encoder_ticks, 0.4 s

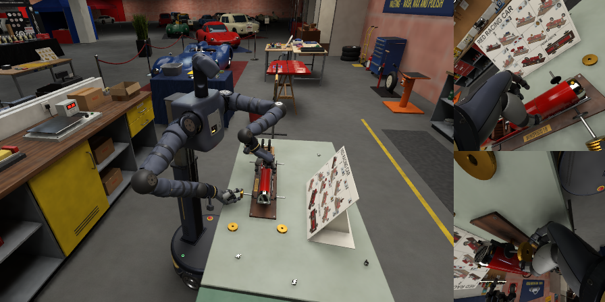R joints 32 79 -98 133 -65 -21 -58, 336 -167 70, 75 65 11, -7 24 -97, 26, tips 15 18 124, 15 73 125, 6 44 65, -10 42 58, -21 41 52. L joints 87 3 -97 110 53 -104 121, 433 -67 165, 2 0 -100, -96 -27 -2, 42, tips 15 -7 124, 15 -86 126, 6 -43 74, -10 -40 66, -21 -39 59. Torso joints 760. Base. Camera 728 -1092 892, -39 78 -49, 90 43 -3
2409,2950,938,3557,1311,1814,1391,26,15,18,124,15,73,125,6,44,65,-10,42,58,-21,41,52,3040,2077,943,3299,2646,860,3423,42,15,-7,124,15,-86,126,6,-43,74,-10,-40,66,-21,-39,59,760,0,0,2048

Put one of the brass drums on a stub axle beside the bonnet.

2432,2934,943,3545,1365,1827,1359,11,15,26,123,16,65,124,6,44,65,-10,42,58,-21,41,52,3040,2078,943,3299,2646,860,3423,42,15,-7,124,15,-86,126,6,-44,73,-10,-40,66,-21,-39,59,760,0,0,2048
